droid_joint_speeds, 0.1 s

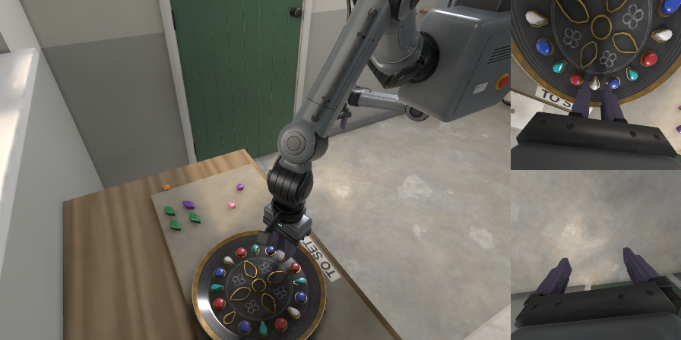R joints 21 -7 -18 65 1 -87 18, 528 -81 577, 0 0 -100, 0 100 0, 94. L joints 28 141 -120 106 -9 27 -10, -137 671 832, 0 0 -100, 95 30 0, 23. Torso joints 293. Base. Camera -474 922 1410, 68 -36 -64, -47 -88 -1

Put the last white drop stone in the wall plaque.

[-0.01, 0.00, 0.00, 0.03, 0.00, -0.02, 0.00, 0.00, -0.62, -0.01, 0.17, 0.32, 0.51, -0.07, -0.85, 0.76, -0.005, 0.000, 0.000, 0.00]
